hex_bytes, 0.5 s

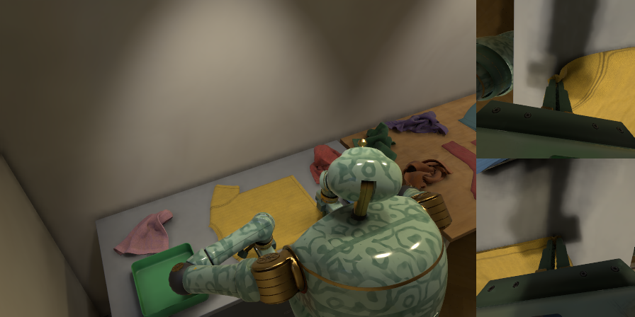R 286 1138 959, 0 100 0, 41 0 -91, 5. L 25 1138 765, 0 100 0, -40 -1 92, 3. Base. Camera 1152, -4 64 77, 100 6 0

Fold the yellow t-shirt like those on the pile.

8017F07E67E1806801F047FC8207B38287F6801F9F800800800
